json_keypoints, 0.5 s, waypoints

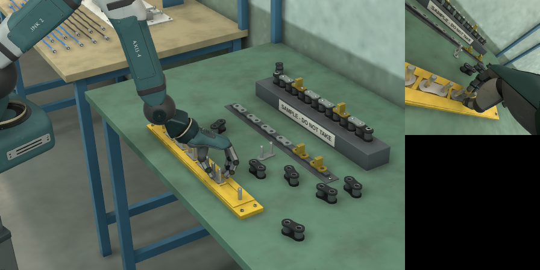R 432 -332 37, 4 -11 -99, 77 -63 10, 18, tips 15 29 124, 21 61 125, 4 63 125. Base. Camera -567 -1303 950, 61 62 -50, 70 -72 -5
{"arm": {"points": [427.3, -319.7, 156.5, 417.9, -320.3, 35.4, 446.9, -344.3, 39.2], "thumb": [14.9, 29.2, 124.1], "index": [21.2, 61.0, 125.1], "middle": [3.6, 63.0, 124.9]}, "base": [0.0, 0.0, 0.000]}

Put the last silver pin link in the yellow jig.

{"arm": {"points": [427.4, -319.9, 165.6, 415.3, -318.2, 44.2, 449.8, -346.6, 48.7], "thumb": [14.9, 25.1, 124.0], "index": [21.2, 68.8, 125.1], "middle": [3.6, 68.5, 125.0]}, "base": [-0.3, 0.0, -0.001]}
